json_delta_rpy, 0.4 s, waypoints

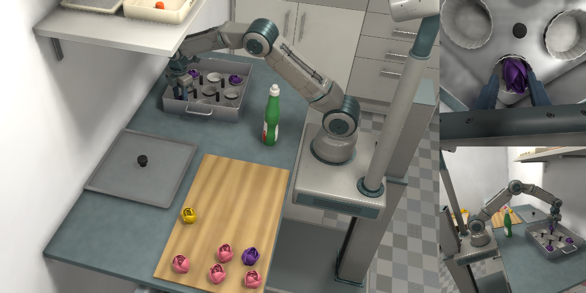R 678 -101 1024, 1 -1 -100, -86 51 -1, 40. Base. Camera 157 1192 2118, 19 -68 -70, -96 -26 0

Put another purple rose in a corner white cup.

{"arm": {"position": {"x": -0.4, "y": -0.1, "z": -3.7}, "rotation": {"roll": 0.2, "pitch": 0.0, "yaw": 0.4}, "grip": 0.57}}
